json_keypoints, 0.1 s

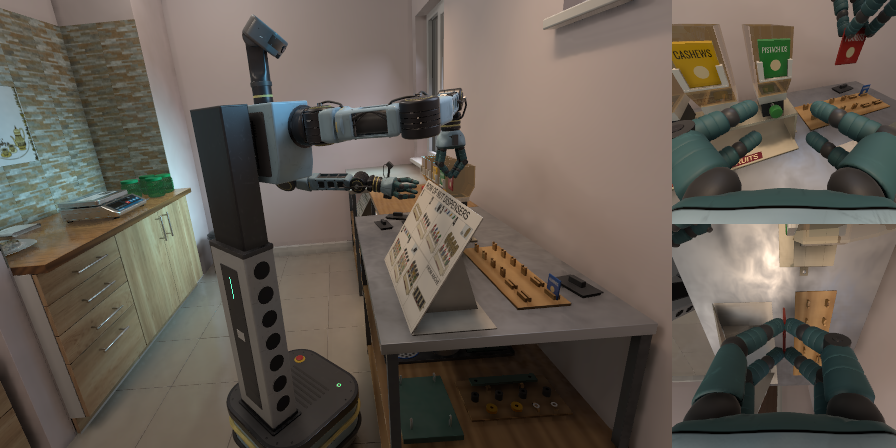R 432 -431 275, 1 -2 -100, 71 -71 2, 0, tips 19 -6 131, 19 8 131, -19 7 131, -19 -7 131. L 480 -276 196, 42 -90 -14, -91 -42 0, 48, tips 19 32 115, 19 -32 115, -19 -32 115, -19 32 115. Base. Camera -611 -977 494, 66 69 -30, 70 -71 -9
{"right": {"points": [431.2, -429.2, 395.0, 425.2, -424.1, 274.8, 439.3, -438.3, 275.2], "thumb": [18.6, -6.1, 130.9], "index": [18.6, 7.8, 130.9], "middle": [-18.6, 7.1, 130.6], "ring": [-18.6, -7.1, 130.6]}, "left": {"points": [430.0, -168.7, 213.4, 449.8, -290.5, 196.2, 511.0, -261.8, 196.0], "thumb": [18.6, 31.9, 115.4], "index": [18.6, -31.9, 115.4], "middle": [-18.6, -31.6, 115.2], "ring": [-18.6, 31.8, 115.5]}, "base": [0.0, 0.0, 0.000]}

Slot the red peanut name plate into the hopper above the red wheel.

{"right": {"points": [467.8, -373.4, 424.8, 463.4, -369.4, 304.6, 477.5, -383.6, 305.2], "thumb": [18.6, 3.0, 126.5], "index": [18.6, -7.0, 123.5], "middle": [-18.6, -6.5, 124.2], "ring": [-18.6, 6.1, 124.2]}, "left": {"points": [430.0, -168.6, 213.5, 449.8, -290.4, 196.3, 510.8, -261.9, 196.1], "thumb": [18.6, 32.5, 116.0], "index": [18.6, -32.0, 114.9], "middle": [-18.6, -32.0, 115.3], "ring": [-18.6, 32.0, 115.1]}}
